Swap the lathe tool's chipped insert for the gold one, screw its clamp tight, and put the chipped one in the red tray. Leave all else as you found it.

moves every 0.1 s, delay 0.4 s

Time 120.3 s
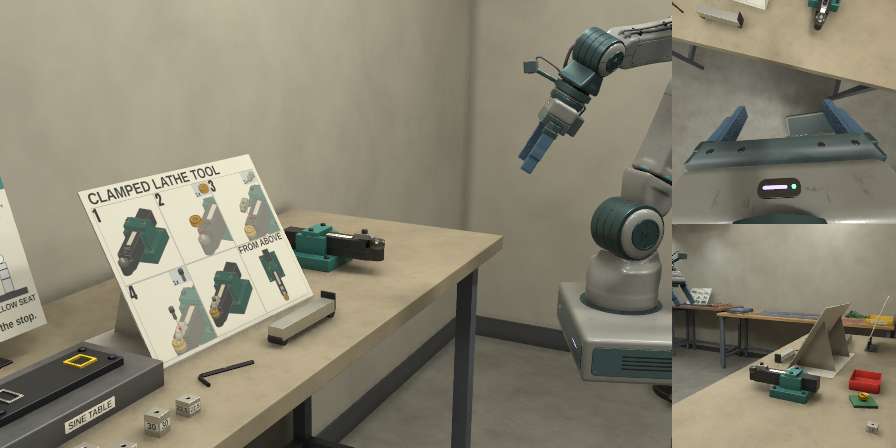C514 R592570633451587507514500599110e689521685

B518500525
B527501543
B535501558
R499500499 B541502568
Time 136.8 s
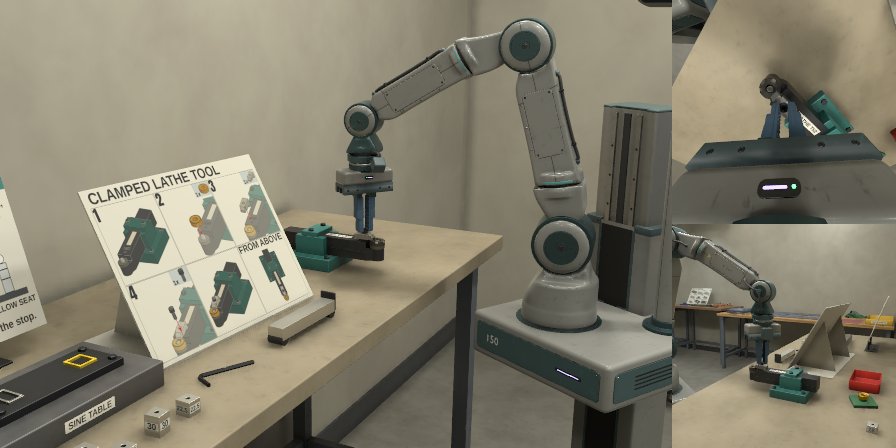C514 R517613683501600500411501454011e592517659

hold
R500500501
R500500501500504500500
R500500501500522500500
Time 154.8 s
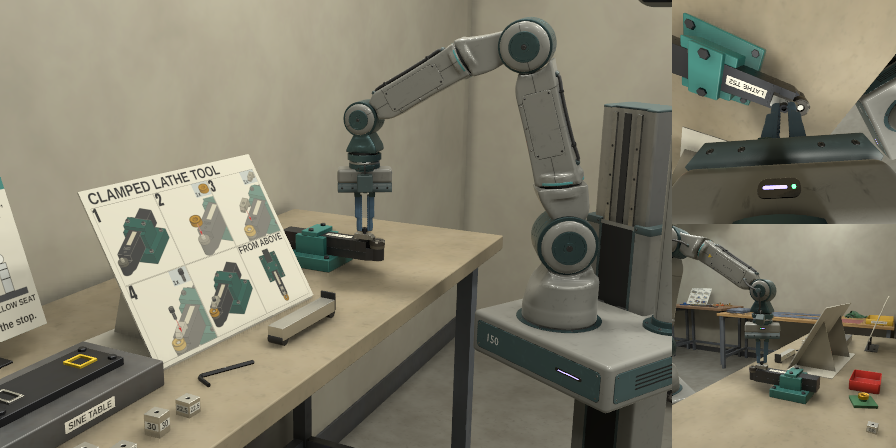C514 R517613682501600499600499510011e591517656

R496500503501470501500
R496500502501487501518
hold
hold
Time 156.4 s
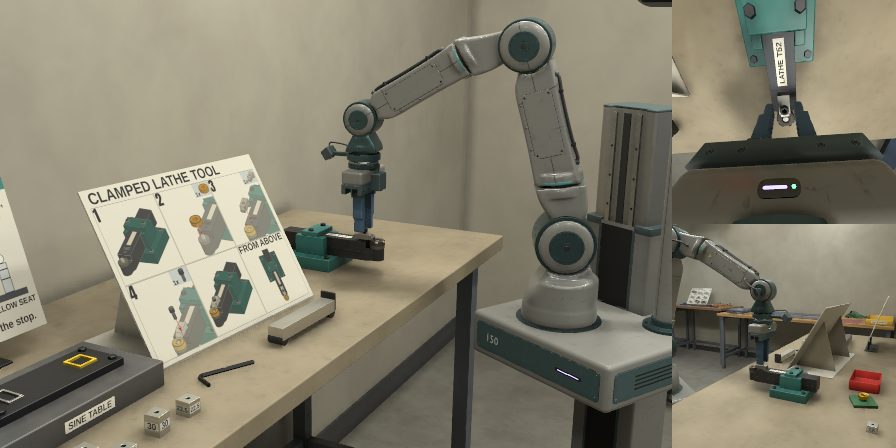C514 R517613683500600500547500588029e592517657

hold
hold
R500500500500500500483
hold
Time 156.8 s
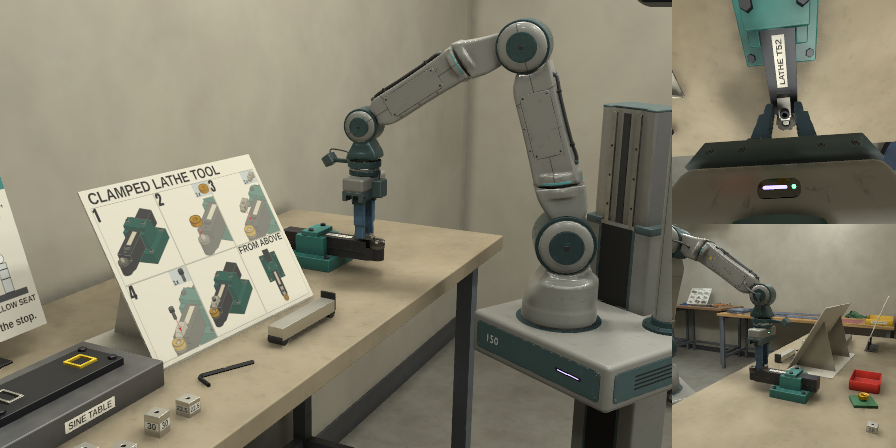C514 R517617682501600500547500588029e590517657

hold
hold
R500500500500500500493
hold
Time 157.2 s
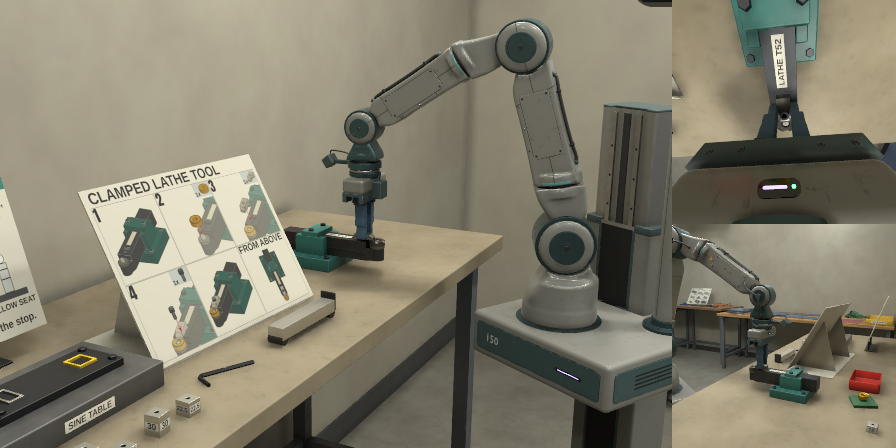C514 R517617682501600500547500588017e590517657

hold
R500497500
R500495500
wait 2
R500499500500497500500
R500499500500493500500
R500499500500492500500
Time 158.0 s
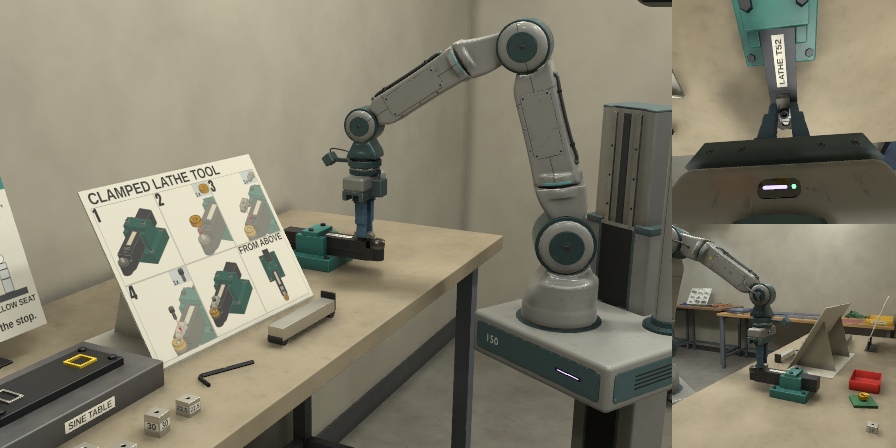C514 R517616682501600500547500588017e591517657

R500499500500490500500
R500500500500484500500
R500500500500475500500
R500500500500465500500
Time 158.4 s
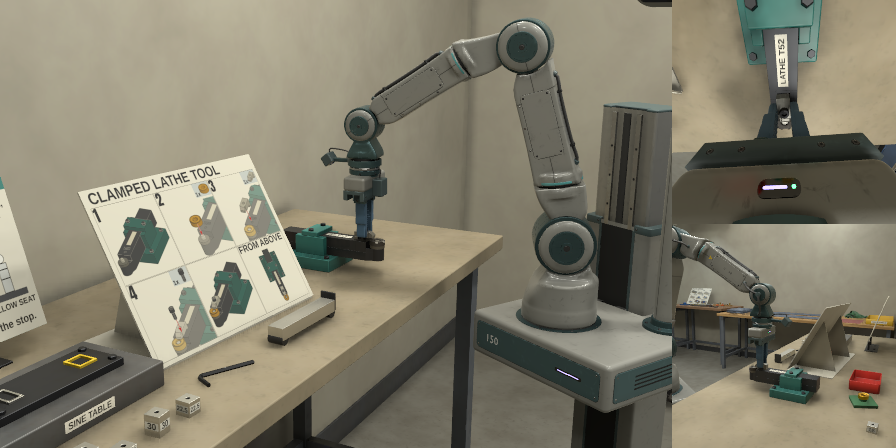C514 R517616682501600500542500591017e591517657

R500500500500458500500e502500505
R500500500500455500500
R501500501500454500500
R500500500499453500500
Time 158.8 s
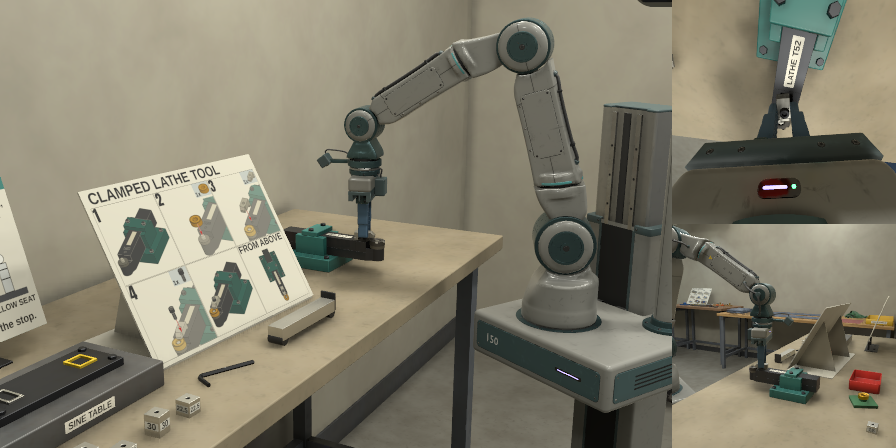C514 R517616682500600500516500599017e591517657

R500500500499456500500
R500501500498471502500
R500501500496488504500
R500501500494498506500
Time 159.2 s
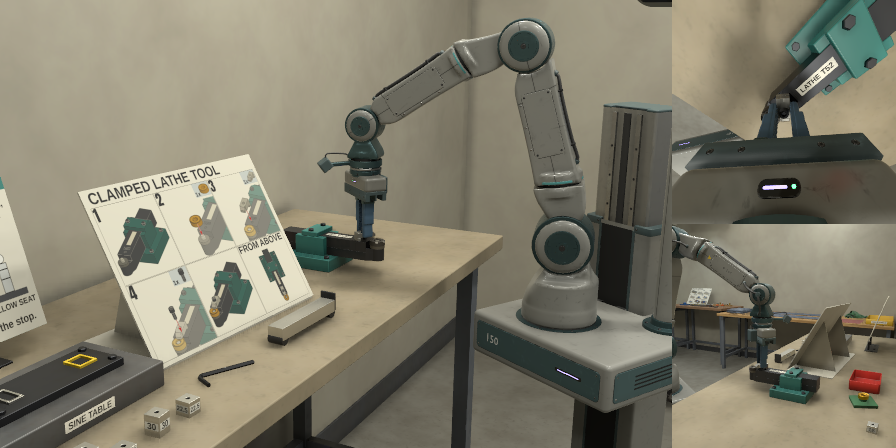C514 R517616682500600500454500589017e592517658

R500501500493501507500
R500501500494501506500
R501501500495500505500
hold
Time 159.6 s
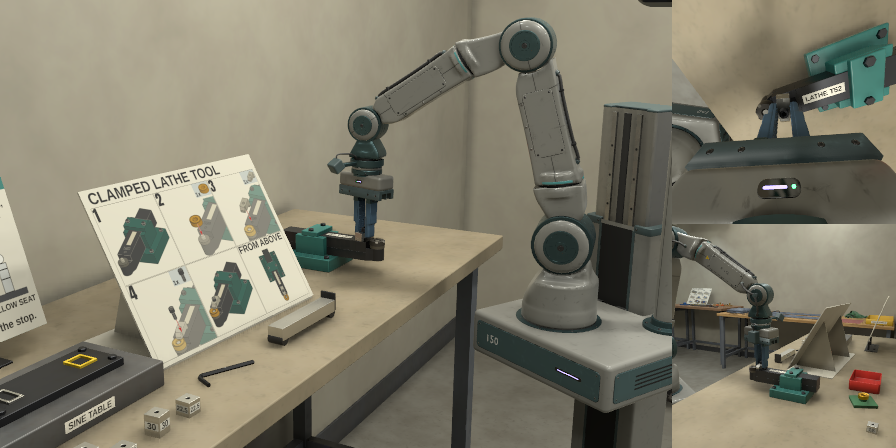C514 R517616682496600496427500568017e592517659

R500500501499500501512
hold
hold
hold
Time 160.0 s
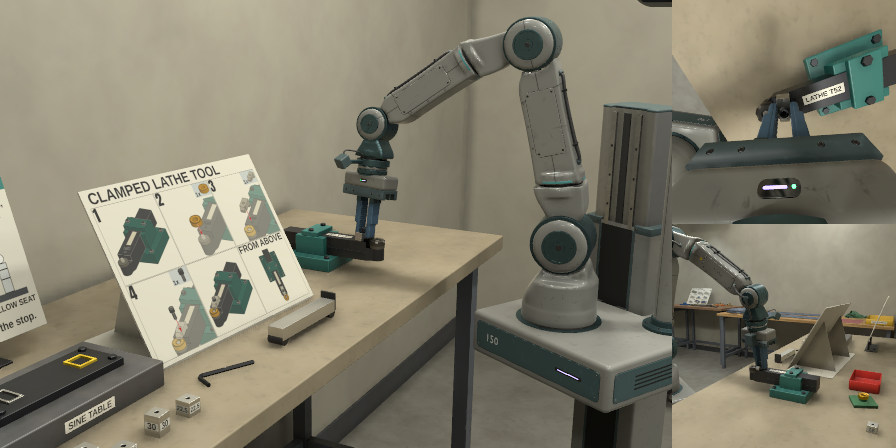C514 R517616682488599488427500568017e595516659

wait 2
R502489500500501500500
R503479501500504500515
R504481500499516502500
R505491497497530504500
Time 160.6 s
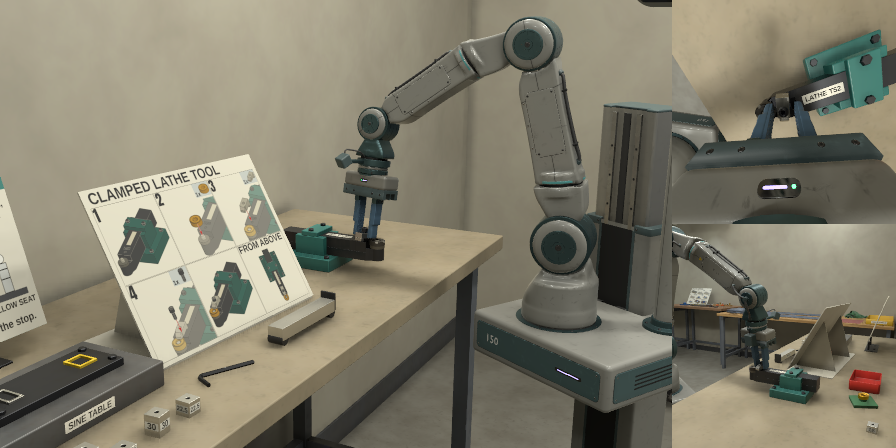C514 R517616683488598487427500568029e595516660

R506499495497538506500
R507499495497540506500
R507500496498540506500
R506500496499539506500
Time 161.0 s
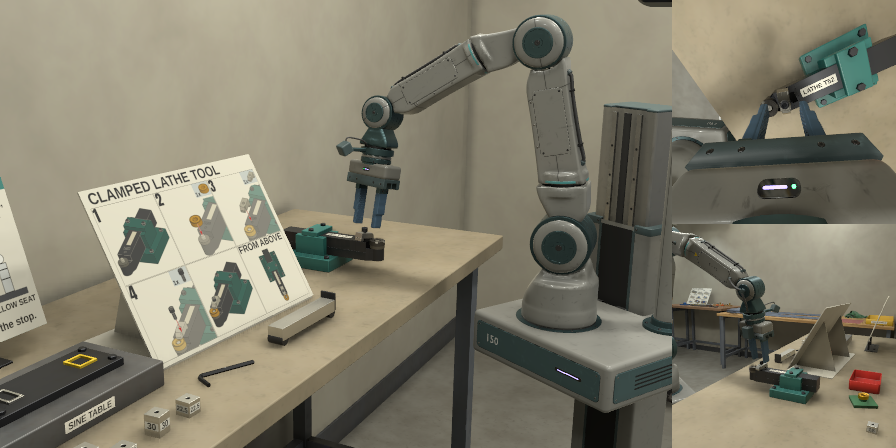C514 R518610683485598488438500578044e599515658

R506500495500539507500
R505500495501538507500
R505501496501534506500
R504504497501527504500
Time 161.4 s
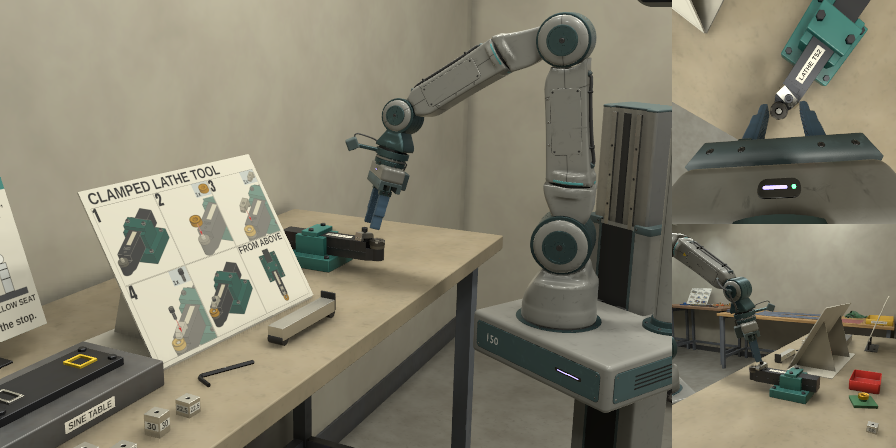C514 R521610681472596497489500599044e609514654

R502511499501517502500
R501517500
R500520500
R500518500
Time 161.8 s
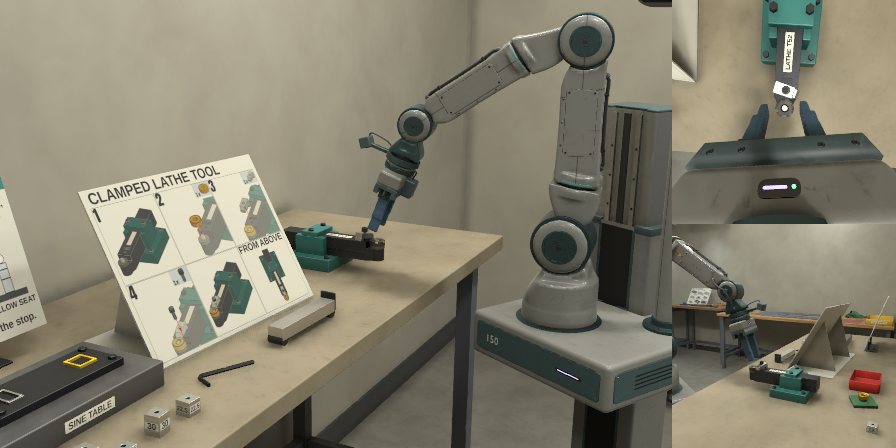C514 R523611679467593514538500593044e617514649

R500512500
R499505500500500500481
R500500500
hold
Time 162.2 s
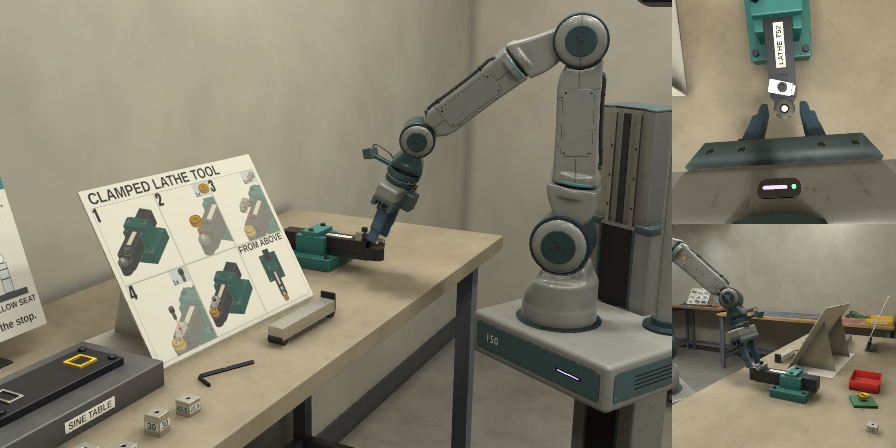C514 R524617679467593518547500588044e614514649

hold
R500499499500500500492
hold
hold
R500492499
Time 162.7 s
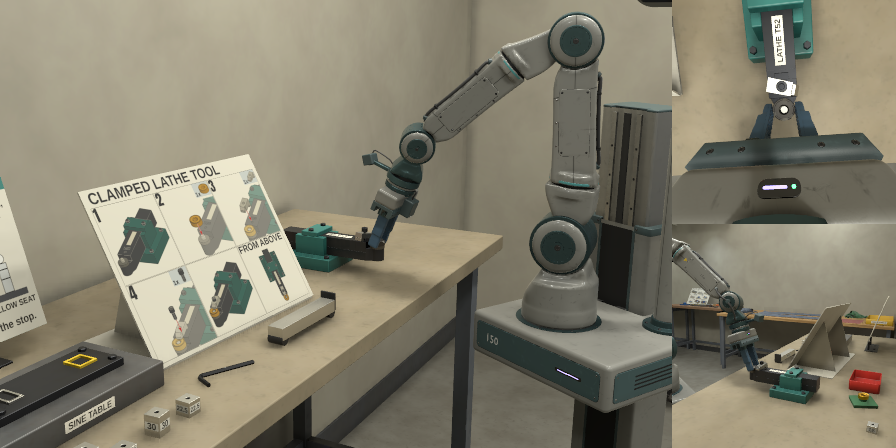C514 R524619679467593518547500588031e612514650

R501483499
R504472497
R502468497500499500500e520501488
R484473504500495500500
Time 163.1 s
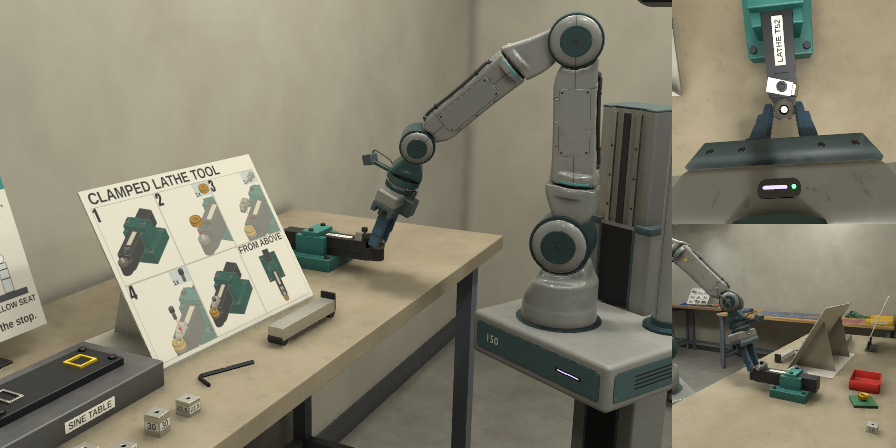C514 R524619679467593518547499588031e612514650

R461483513500490500500
R446495519499487500500
R444500520500487500500
R443501517500487500500
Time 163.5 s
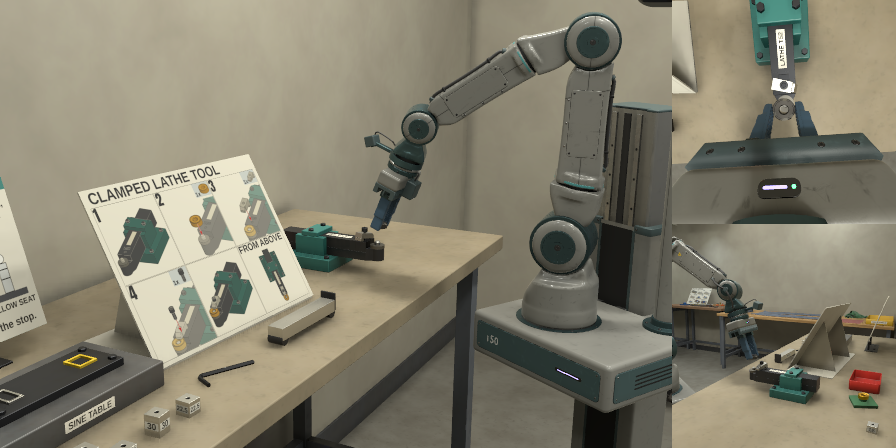C514 R524608678467593518546499589031e619514647

R441502515500487500500
R441502512500487501500
R441502508500487501500
R440501504501486501500
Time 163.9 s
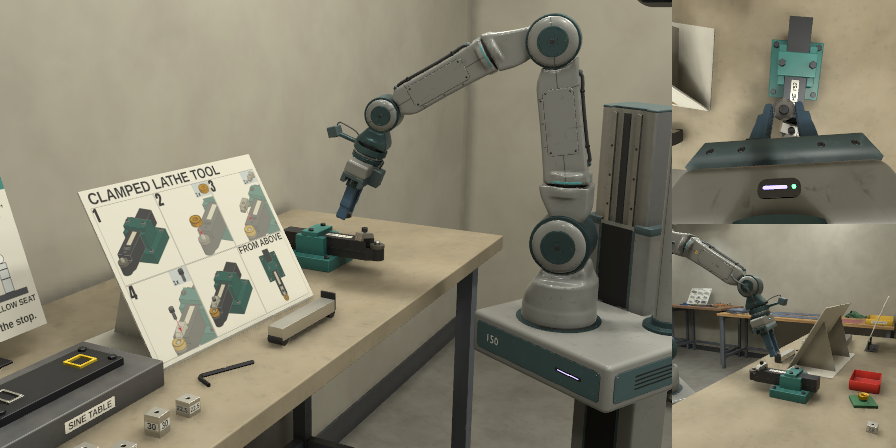C514 R503606685465593511530500595031e603515655

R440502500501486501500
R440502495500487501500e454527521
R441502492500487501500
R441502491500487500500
